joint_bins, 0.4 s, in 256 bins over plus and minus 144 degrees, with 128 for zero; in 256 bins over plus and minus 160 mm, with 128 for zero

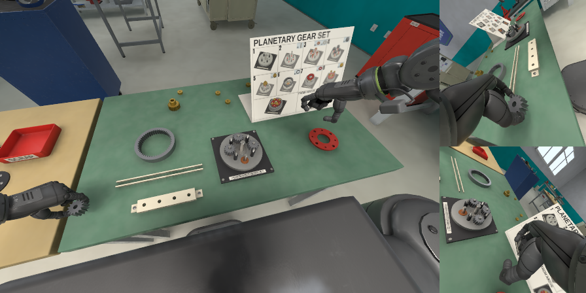R joints 89 106 -73 132 106 -65 -8, 352 -342 181, 1 0 -100, 82 58 0, 26, tips 14 13 90, 13 66 92, 5 37 62, -8 34 55, -18 33 49. L joints 104 120 -107 138 106 -64 -43, 274 333 75, 0 0 -100, -54 84 0, 18, tips 13 -18 104, 13 -59 105, 6 -38 53, -9 -35 48, -18 -34 43. Torso joints 644. Base. Head -13 57. Camera 118 -15 481, 53 -12 -84, -22 -98 0

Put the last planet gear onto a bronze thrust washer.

128 128 128 128 128 128 128 83 128 128 128 128 128 128 128 128 128 128 128 128 128 128 128 129 111 130 129 129 132 138 7 130 119 124 130 136 124 128 128 128 128 128 128 128 127 128 128 128 128 128 128 128
